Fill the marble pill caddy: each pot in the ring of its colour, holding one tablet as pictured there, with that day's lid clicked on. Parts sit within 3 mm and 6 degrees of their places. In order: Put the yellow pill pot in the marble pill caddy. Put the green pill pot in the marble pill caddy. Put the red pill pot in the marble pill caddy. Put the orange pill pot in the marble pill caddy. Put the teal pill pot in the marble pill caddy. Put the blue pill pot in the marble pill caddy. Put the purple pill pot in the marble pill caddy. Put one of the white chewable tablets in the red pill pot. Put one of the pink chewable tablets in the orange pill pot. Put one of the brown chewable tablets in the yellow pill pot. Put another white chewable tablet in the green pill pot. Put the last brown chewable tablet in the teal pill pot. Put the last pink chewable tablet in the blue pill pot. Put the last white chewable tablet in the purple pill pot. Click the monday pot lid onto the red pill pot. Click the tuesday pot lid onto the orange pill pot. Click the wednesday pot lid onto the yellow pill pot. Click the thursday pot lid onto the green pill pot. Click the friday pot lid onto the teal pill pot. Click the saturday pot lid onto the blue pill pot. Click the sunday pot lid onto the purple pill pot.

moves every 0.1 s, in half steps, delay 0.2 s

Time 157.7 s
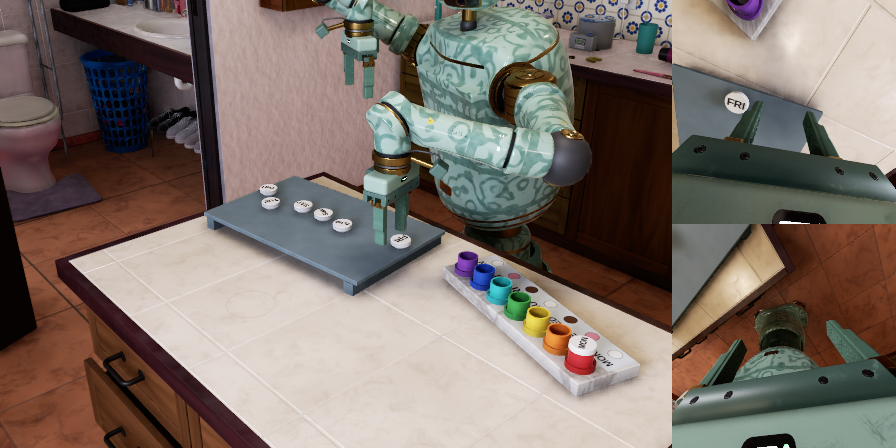C527 R513623673500600501466499594110e491573742 L521652544500600499441500420056e594613536

L426504582
L427506585
L427506583502500501500
L426506582
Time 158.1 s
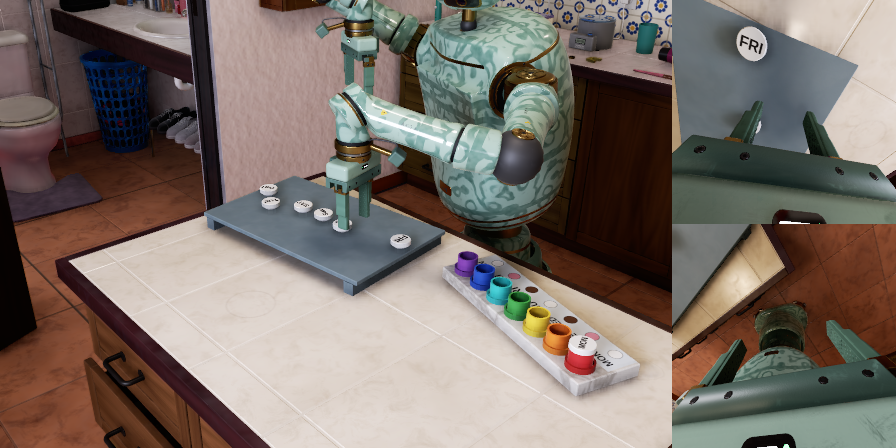C527 R513623673500600501466499594110e491573742 L505653562500600499441500420056e575614539

L426506582
L426508582
L427508580
L426508582
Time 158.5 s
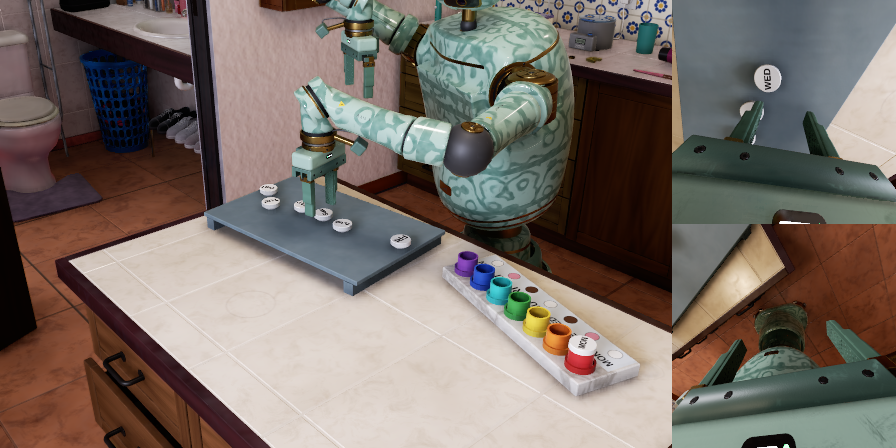C527 R513623673500600501466499594110e491573742 L489655579501600500441500420056e556613549

L427508578e429510575
L434506575
L444506562
L455504549
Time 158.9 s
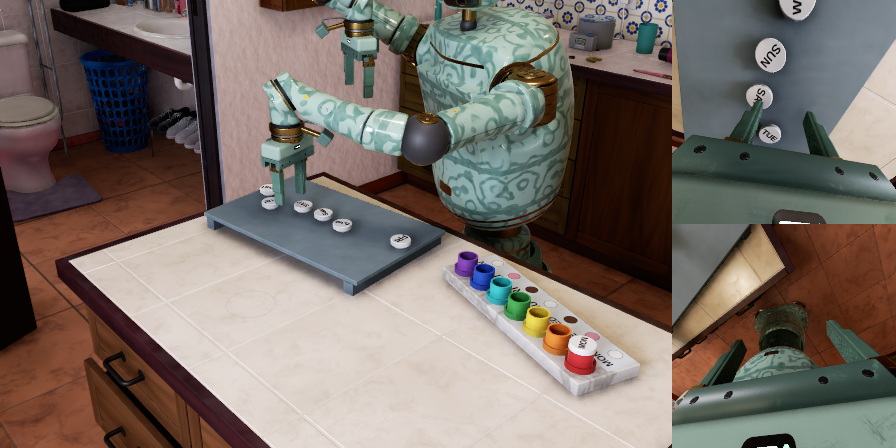C527 R513623673500600501466499594110e491573742 L473657596501600500441501420056e539614563

L468502534
L479500521
hold
L497500501
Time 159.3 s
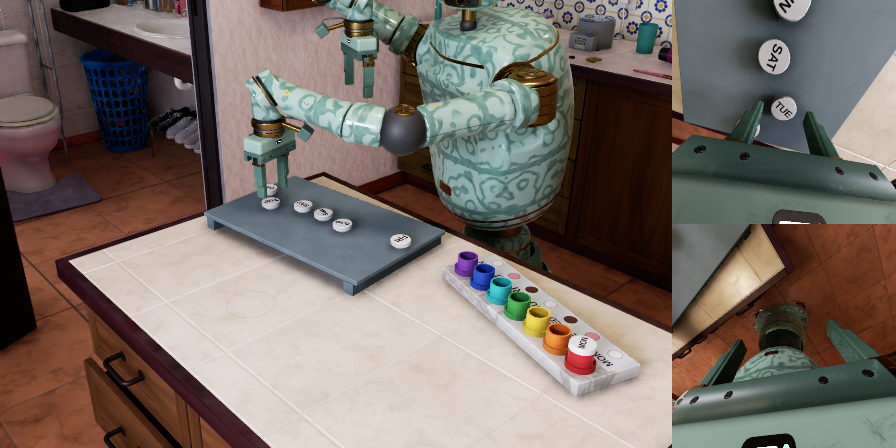C527 R513623673500600501466499594110e491573742 L464658606501600500441500420056e530614576

hold
hold
L502510501
L501522498
L501530498
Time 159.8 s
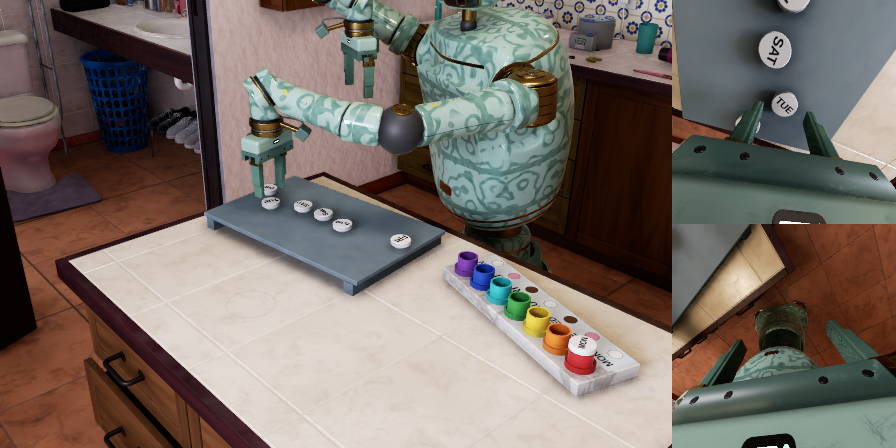C527 R513623673500600501466499594110e491573742 L463658607500600500441500420056e529614578

L500530500
L502524501
L502516501
hold
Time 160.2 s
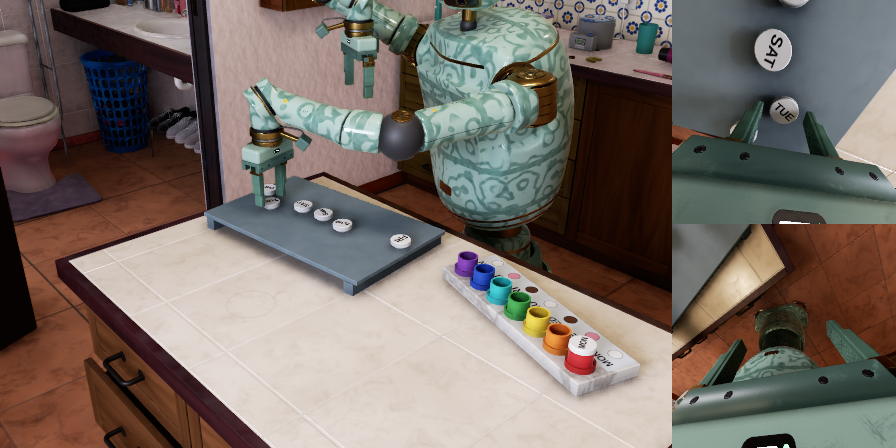C527 R513623673500600501466499594110e491573742 L463664606500600500441500420056e529618578

L500502500
hold
L502498501500500500478
hold
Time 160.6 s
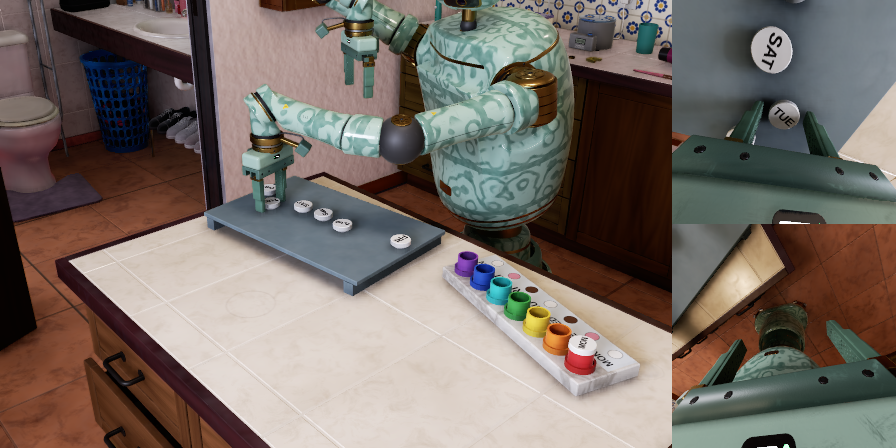C527 R513623673500600501466499594110e491573742 L463666607500600500441500420056e529619578

hold
hold
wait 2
L500482500
L504464495
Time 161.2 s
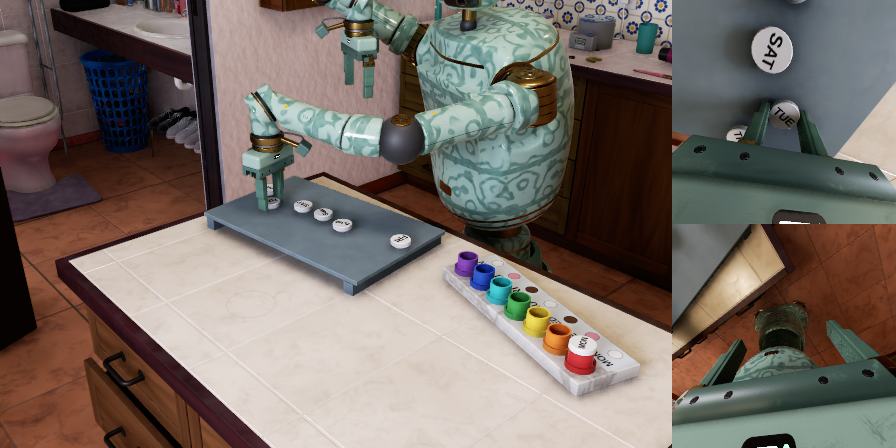C527 R513623673500600501466499594110e491573742 L463666607500600500440500420038e529619578

L525452474
L550454451
L567466432
L577480421
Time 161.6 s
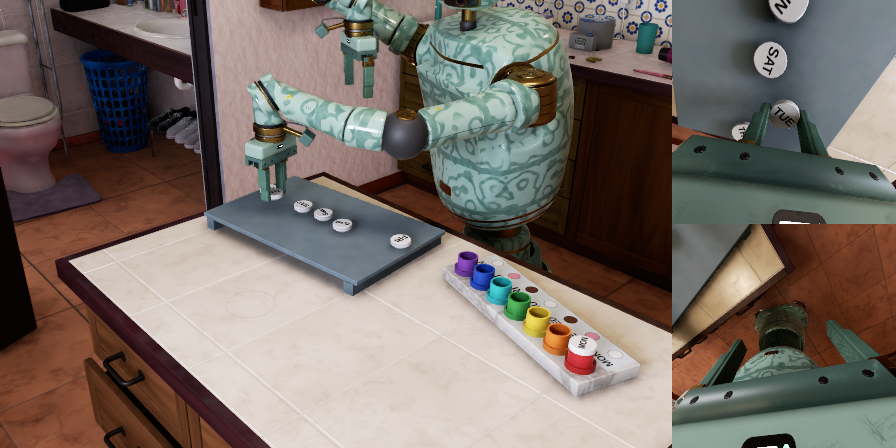C527 R513623674500600501466499594110e491573742 L467659603500600500440500420038e531616575

L581490419
L581492419
L581492417
L581492417
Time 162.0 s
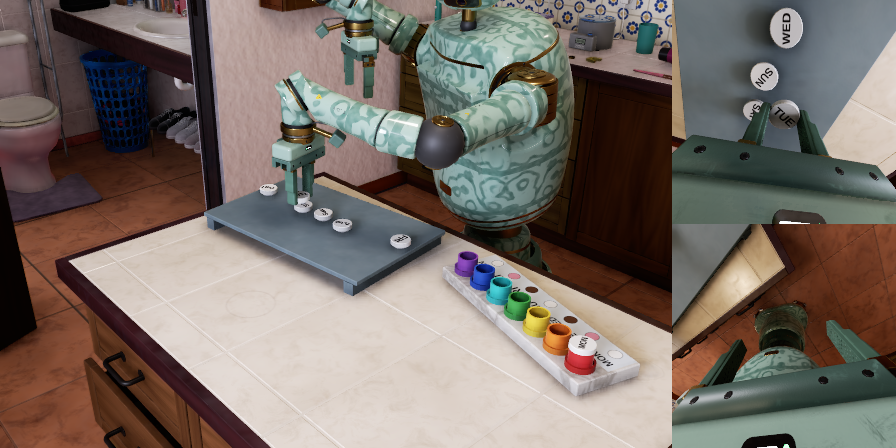C527 R513623673500600501466499594110e491573742 L482655587499600500441499420038e544613557

L581492419e589504447
L581492419e589506456
L581494417
L581494417
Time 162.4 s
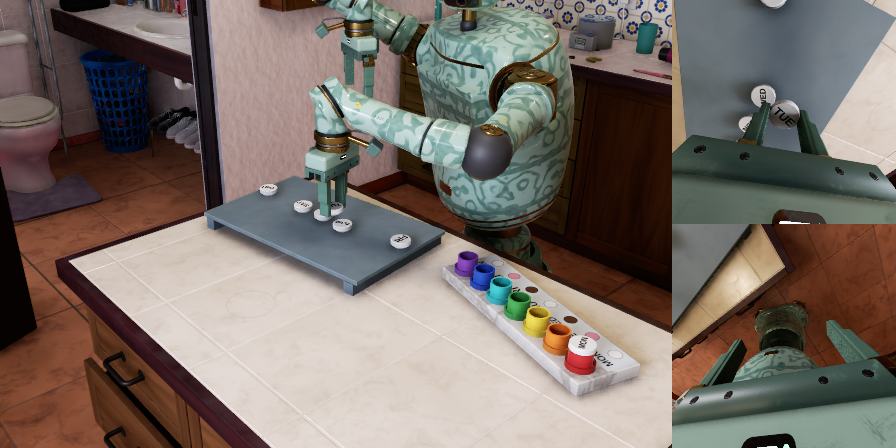C527 R513623673500600501466499594110e491573742 L499653570499600500440500420038e563613544

L581494419
L578496420
L579496418
L579498418
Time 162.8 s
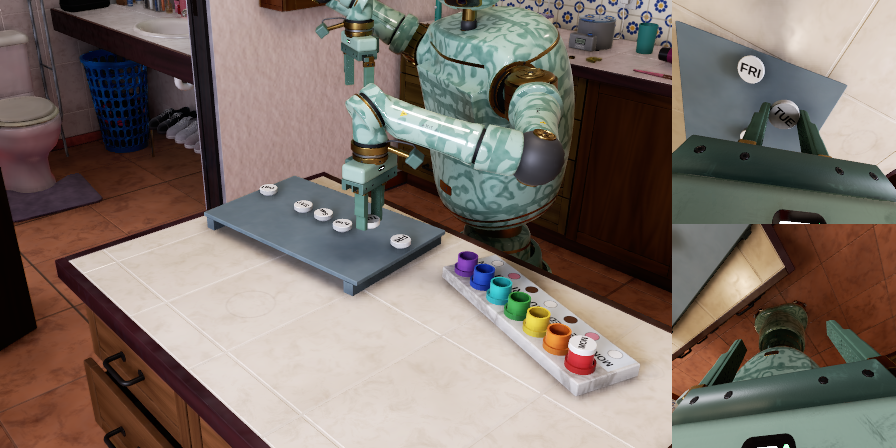C527 R513623673500600501466499594110e491573742 L514652555499600500440500420038e583613537

L579498418
L578498420498500499500
L578500420
L578500420
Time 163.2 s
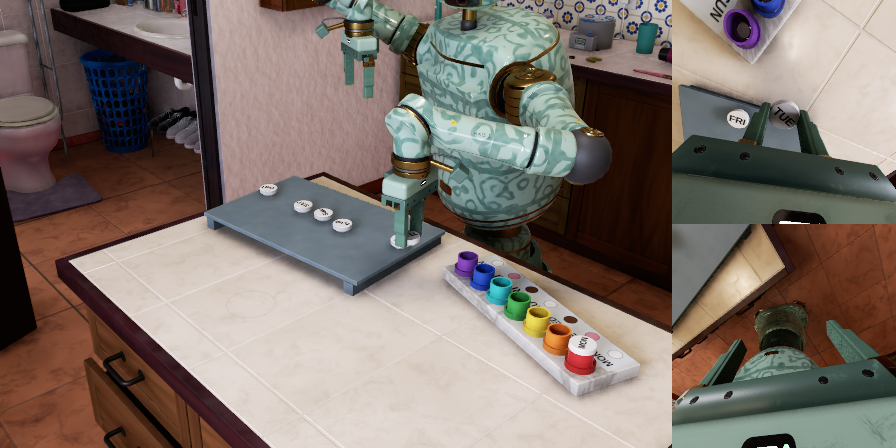C527 R513623673500600501466499594110e491573742 L533652535500600501440500420038e602612536

L578502420
L578502420
L578504420
L576504419
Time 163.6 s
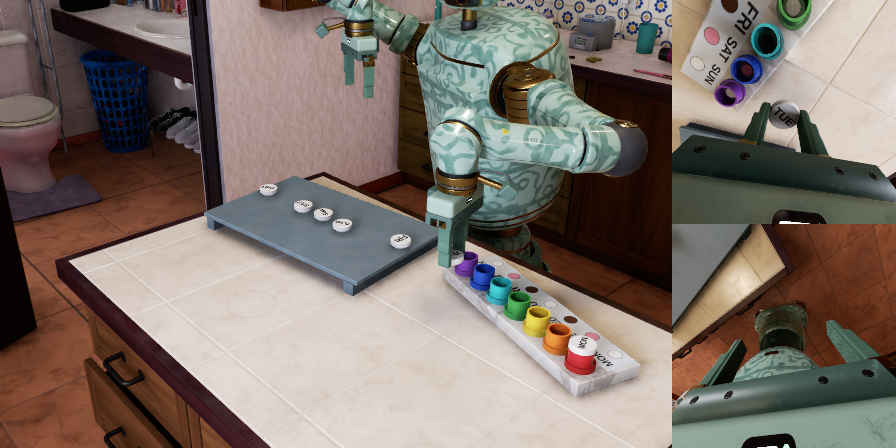C527 R513623673500600501466499594110e491573742 L550652518500600501440500420038e617610538

L579504418
L576504419
L574502422
L570504427
